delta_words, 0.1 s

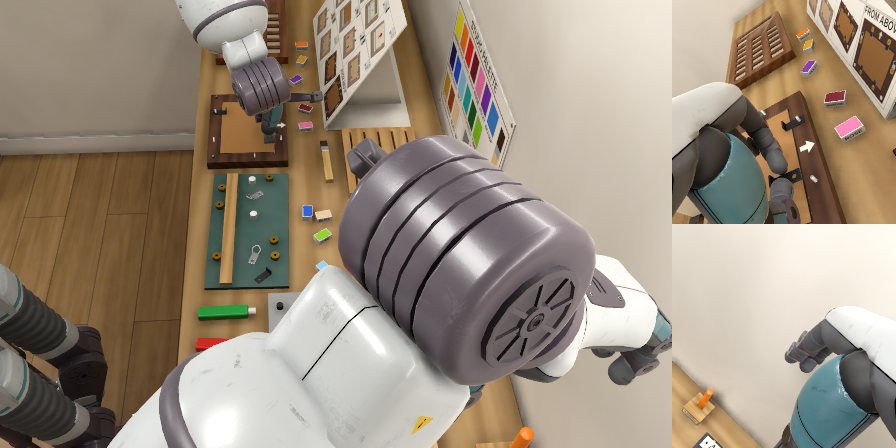R 164 448 233, 0 100 0, 94 0 34, 119, tips 21 -14 152, 30 130 154, 6 130 155. L -107 944 1043, -1 100 4, 21 4 -98, 0, tips 25 -44 134, 27 -71 136, 9 -55 81. Base. Camera 988, 3 76 64, 100 -4 0

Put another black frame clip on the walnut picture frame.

R right 0 L down 3 tipaway 0t500496498i501504498m500500500 B500500500
